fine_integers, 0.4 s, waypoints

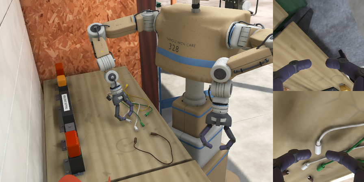R 348 -178 819, -4 36 -93, -100 -10 0, 25, tips 0 -21 130, 0 20 130. L 387 342 917, 28 13 -95, -42 91 0, 24, tips 0 21 130, 0 -20 131. Base. Camera 1160 724 1631, -62 -63 -48, -69 73 -6
34812,-17783,81888,-21269,19275,3977,2466,0,-2105,13011,0,2021,13042,38720,34204,91652,-6174,27666,956,2435,0,2081,13031,0,-2013,13084,0,0,0

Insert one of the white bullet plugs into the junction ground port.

34840,-17556,79834,-21234,19279,3926,2483,0,-2091,13046,0,2010,13055,38705,34182,91668,-6173,27671,975,2411,0,2050,12973,0,-2075,13077,8,1,2
